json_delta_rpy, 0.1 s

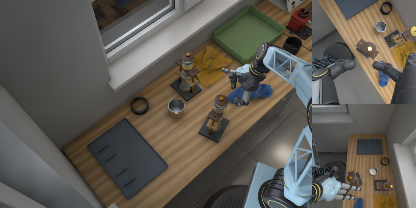R 363 -346 390, 27 14 -95, 49 -87 1, 44, tips 0 -34 158, 30 122 159, 0 33 160, -30 121 160. Camera 340 422 1564, 24 -43 -87, -91 -41 -5

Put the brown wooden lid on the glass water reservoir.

{"arm": {"position": {"x": -16.7, "y": -0.3, "z": -0.2}, "grip": 0.30}}
